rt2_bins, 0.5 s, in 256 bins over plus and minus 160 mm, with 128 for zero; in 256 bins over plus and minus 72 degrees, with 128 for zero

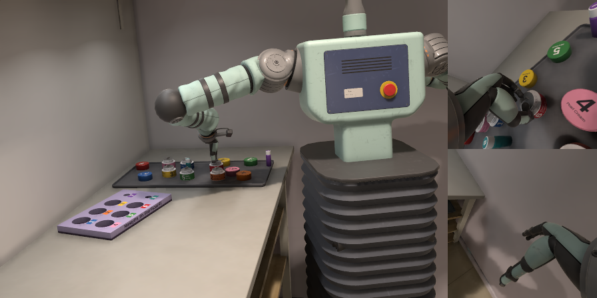R 379 -136 163, -1 0 -100, 100 0 -1, 81, tips 13 -10 103, 18 89 104, 3 90 105. L 334 415 36, 0 0 -100, -99 11 0, 6, tips 15 -25 89, 15 -52 90, 5 -37 59. Base. Camera -1452 465 544, 97 -5 -25, -7 -99 -8

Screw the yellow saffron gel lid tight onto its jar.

0 128 128 128 128 128 128 0 128 128 128 128 128 128 128 128 128 130 126 140 128 128 132 231 128 129 129 128 126 130 128 128 131 128 128 128
